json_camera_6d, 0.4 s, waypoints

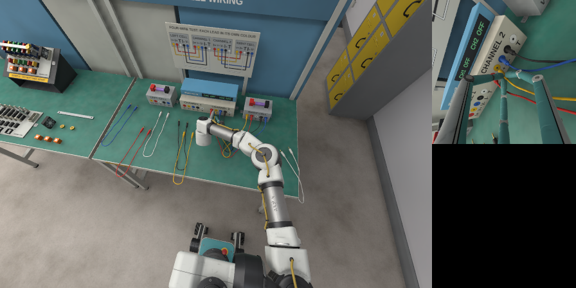R -9 -176 1163, 18 -49 85, -11 85 51, 5, tips 0 -7 199, 9 4 199, -8 4 199. Base. Camera 985, 0 -48 -88
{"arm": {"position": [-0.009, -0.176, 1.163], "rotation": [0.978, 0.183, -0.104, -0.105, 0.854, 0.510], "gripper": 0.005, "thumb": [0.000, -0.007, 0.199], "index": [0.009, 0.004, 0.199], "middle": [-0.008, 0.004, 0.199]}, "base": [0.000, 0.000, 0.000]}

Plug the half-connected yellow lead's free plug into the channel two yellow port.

{"arm": {"position": [-0.008, -0.182, 1.165], "rotation": [0.978, 0.183, -0.104, -0.106, 0.853, 0.511], "gripper": 0.000, "thumb": [0.000, -0.006, 0.199], "index": [0.006, 0.003, 0.198], "middle": [-0.005, 0.003, 0.198]}, "base": [0.000, 0.000, 0.000]}
